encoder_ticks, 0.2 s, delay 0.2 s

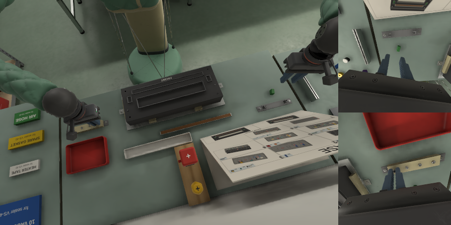R joints 88 38 -95 102 -93 84 -129, 776 -115 35, 0 0 -100, 23 -97 0, 8. L joints 118 82 -121 104 92 -86 16, 660 636 103, 0 0 -100, -8 -100 0, 28. Torso joints 569. Camera 976 240 665, -34 -7 -94, 1 100 -8
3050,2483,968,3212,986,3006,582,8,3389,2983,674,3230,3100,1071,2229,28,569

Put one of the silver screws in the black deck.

3081,2438,996,3238,1020,3048,651,0,3389,2983,674,3230,3100,1071,2228,28,569
